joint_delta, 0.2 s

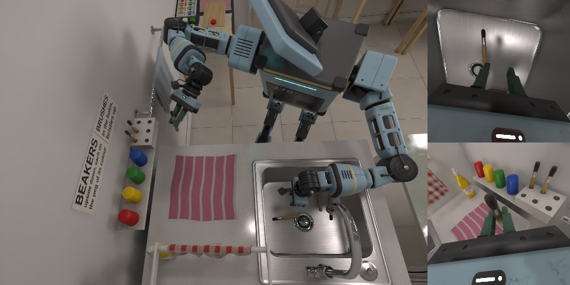R joints -18 109 60 131 55 -75 75, 516 -358 1199, 84 -20 -50, -22 -98 2, 15. L joints 92 40 -81 103 70 -82 -6, 507 168 874, 12 -8 -99, -92 -38 -8, 38. Torso joints 445. Base. Camera 837 79 1975, -35 -29 -89, -46 88 -11

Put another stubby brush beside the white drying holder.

R510479485478493456510498 L493471462433472483524500 T501 B500500500
